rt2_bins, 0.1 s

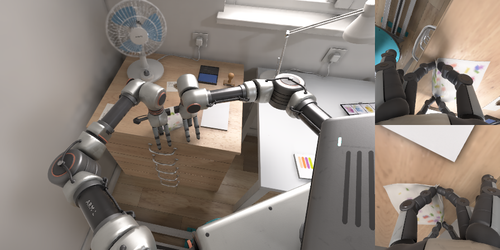R 585 25 18, 3 0 -100, -100 4 -3, 0, tips 0 -11 144, 23 90 139, 0 6 147, -23 90 139. L 588 155 19, 3 0 -100, 100 -4 3, 0, tips 0 8 145, 23 -85 142, 0 -9 147, -23 -82 144. Base. Camera 104 203 754, 53 -20 -83, -34 -94 1

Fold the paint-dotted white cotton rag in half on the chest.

0 130 128 132 128 130 128 255 128 128 128 128 128 128 128 128 128 128 128 128 130 128 133 128 130 128 255 128 128 128 128 130 129 128 128 128 128 128 128 128 128 128
